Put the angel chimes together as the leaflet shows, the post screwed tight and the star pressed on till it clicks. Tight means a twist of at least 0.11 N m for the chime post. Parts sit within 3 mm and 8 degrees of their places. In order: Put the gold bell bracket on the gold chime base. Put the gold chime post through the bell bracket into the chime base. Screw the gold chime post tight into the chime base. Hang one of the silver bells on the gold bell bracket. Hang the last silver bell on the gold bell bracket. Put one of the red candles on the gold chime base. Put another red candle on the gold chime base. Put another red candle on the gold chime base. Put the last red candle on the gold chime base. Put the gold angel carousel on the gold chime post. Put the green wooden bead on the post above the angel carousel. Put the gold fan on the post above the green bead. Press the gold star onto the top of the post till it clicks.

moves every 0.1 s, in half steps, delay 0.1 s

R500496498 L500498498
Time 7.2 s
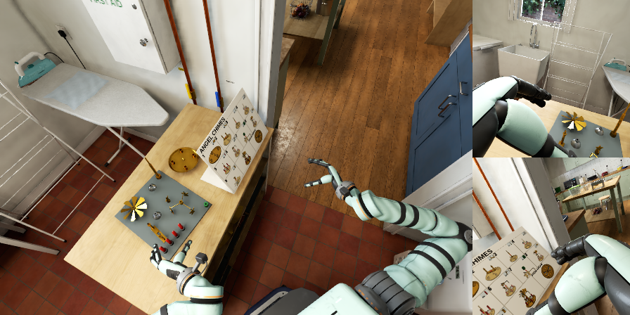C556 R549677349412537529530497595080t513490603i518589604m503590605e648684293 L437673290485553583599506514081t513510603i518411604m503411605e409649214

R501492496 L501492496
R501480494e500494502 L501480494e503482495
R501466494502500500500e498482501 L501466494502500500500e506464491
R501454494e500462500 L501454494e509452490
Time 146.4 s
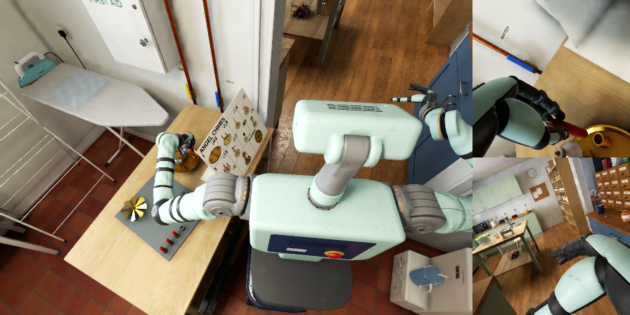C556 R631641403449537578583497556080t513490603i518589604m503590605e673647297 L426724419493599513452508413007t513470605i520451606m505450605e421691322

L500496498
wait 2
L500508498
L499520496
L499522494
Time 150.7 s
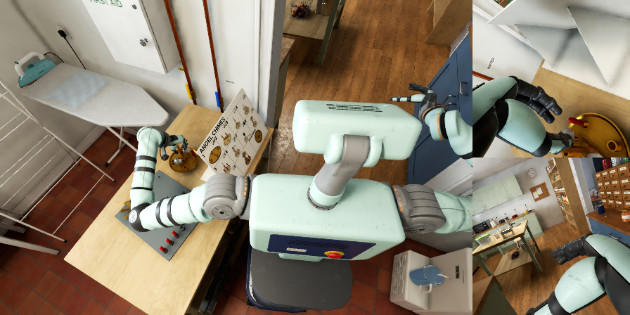C556 R630641403449537578583497556080t513490603i518589604m503590605e673647297 L420704398489599506427496431024t513479605i520442606m505442605e410675312

L480474398500530498500e505486423
L483484395501530496500
L487496396501528494500
L489506396501526494500
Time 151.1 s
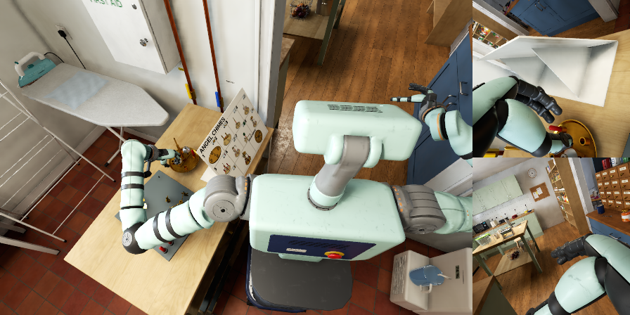C556 R630641403449537578583497556080t513490603i518589604m503590605e673647297 L416699376491599510414498449024t513479605i520442606m505442605e411672296

L491514395500524492500
L494522398498520491500
L498528399498518491500e537500435
L500532401496518491500e538500439
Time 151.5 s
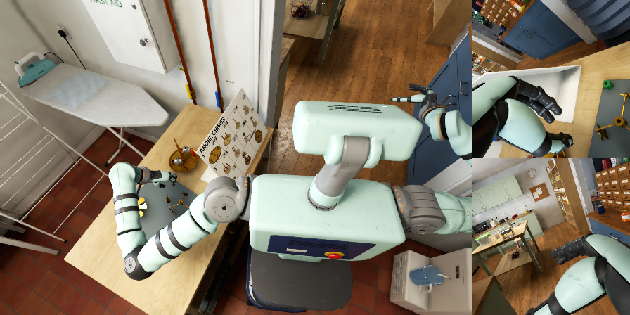C556 R630641403449537578583497556080t513490603i518589604m503590605e673647297 L414703353499599513407503464024t513479605i520442606m505442605e417671279

L501536403494516492500e536494445
L501540405492516492500e533488450
L503544406492514492500e533492457
L506548411491512494500e534496461
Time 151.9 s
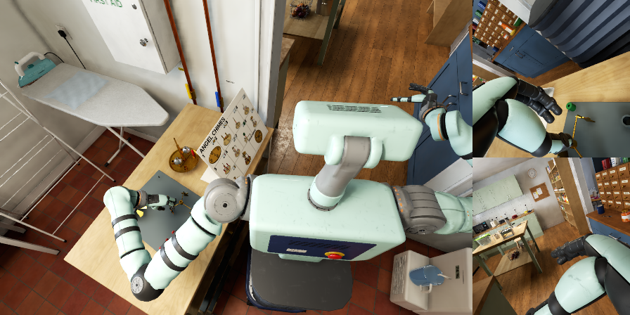C556 R631641402449537578583497556080t513490603i518589604m503590605e673647297 L414712332506599509403508475024t513479605i520442606m505442605e426671266

L506550425489512493500e527502476
L504550441491512496500
L504542468494508499500
L502530490
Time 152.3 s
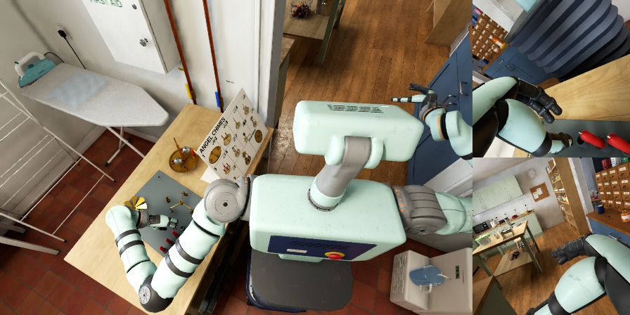C556 R631641402449537578583497556080t513490603i518589604m503590605e673647297 L416723317510599503402511483024t513479605i520442606m505442605e432672260

L500516500
hold
hold
hold
hold
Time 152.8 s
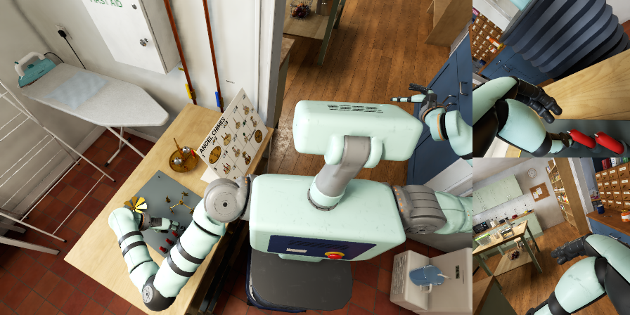C556 R631641402449537578583497556080t513490603i518589604m503590605e673647297 L416726316510599502402510483024t513479605i520442606m505442605e433674261

L500498502
L499498504
L501498504
hold
hold
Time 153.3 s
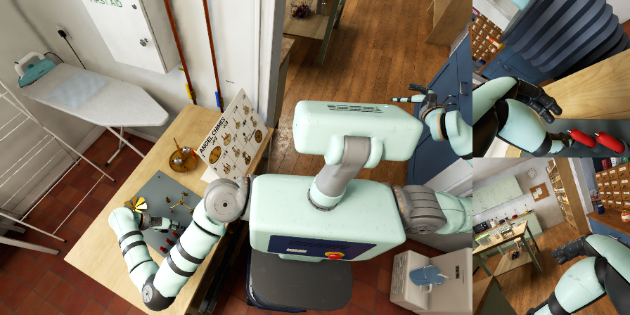C556 R630641402449537578583497556080t513490603i518589604m503590605e673647297 L416726317510599502402510483024t513479605i520442606m505442605e433674261

hold
L498508500
L498520500
L498528500
L498530501
